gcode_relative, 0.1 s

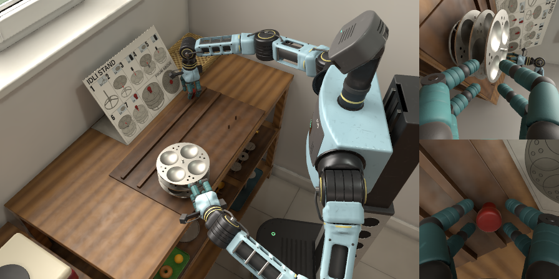R 579 -423 44, 0 0 -100, 54 -84 0, 39, tips 19 -27 131, 19 28 131, -19 28 131, -19 -27 131. L 445 145 151, 47 -78 -41, 21 -35 91, 24, tips 18 20 131, 19 -20 131, -19 -20 131, -19 20 131. Base. Camera 304 780 1127, 11 -65 -75, -99 -16 0

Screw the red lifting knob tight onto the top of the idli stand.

T1 G91 G1 X0.0 Y0.0 Z0.0 A0.0 B0.0 C0.0 S30.6
T1 M100 (thumb) 0.0 2.0 0.0
T1 M100 (index) 0.0 -2.2 0.0
T1 M100 (middle) 0.0 -1.7 0.0
T1 M100 (ring) 0.0 1.7 0.0
T2 G91 G1 X0.0 Y0.0 Z0.0 A0.0 B0.0 C0.0 S23.6
